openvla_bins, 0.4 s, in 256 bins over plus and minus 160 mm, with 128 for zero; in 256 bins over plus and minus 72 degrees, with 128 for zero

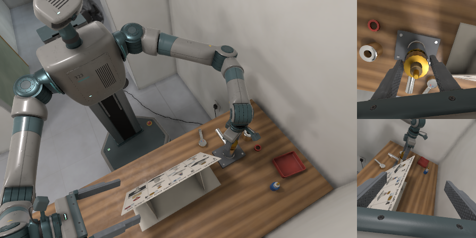R -151 231 615, 81 -15 57, 56 49 -67, 128. L 247 111 1003, 8 50 86, -66 67 -33, 59. Base. Camera 1078, -8 -51 -86

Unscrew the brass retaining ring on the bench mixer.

128 128 128 128 128 128 255 128 128 128 135 171 201 118 128 128 128
